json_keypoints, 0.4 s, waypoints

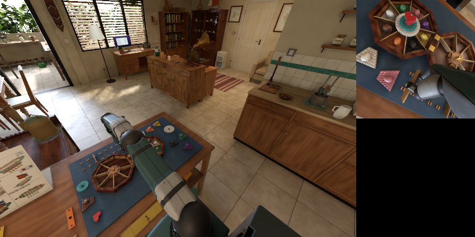R 794 -40 939, 67 -15 -73, -70 19 -68, 0, tips 38 52 118, 20 47 120, 5 40 64. Base. Camera 2 113 1650, 57 -55 -61, -70 -72 0
{"arm": {"points": [713.5, -22.3, 1026.1, 800.7, -42.0, 945.4, 786.7, -38.1, 931.8], "thumb": [38.0, 52.5, 117.6], "index": [20.2, 47.4, 120.0], "middle": [5.5, 39.9, 63.6]}, "base": [0.0, 0.0, 0.000]}

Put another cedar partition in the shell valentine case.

{"arm": {"points": [662.2, 31.1, 1042.0, 732.8, -24.2, 961.7, 723.4, -13.0, 948.1], "thumb": [35.6, 54.3, 117.0], "index": [20.3, 45.4, 119.6], "middle": [5.5, 40.0, 63.6]}}
